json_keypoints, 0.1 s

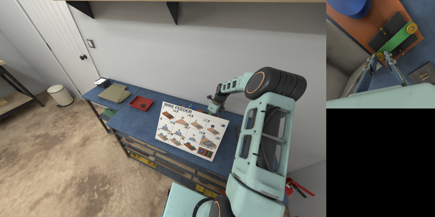R 609 29 886, -3 -1 -100, 85 -53 -2, 26. Base. Camera -6 165 1542, 65 26 -71, 37 -93 0
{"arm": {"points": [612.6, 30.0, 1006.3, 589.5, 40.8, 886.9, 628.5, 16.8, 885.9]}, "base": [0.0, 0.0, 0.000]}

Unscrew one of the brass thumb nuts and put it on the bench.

{"arm": {"points": [614.8, 28.4, 1006.2, 601.2, 29.6, 886.6, 621.1, 28.1, 886.0]}, "base": [0.0, 0.1, 0.000]}
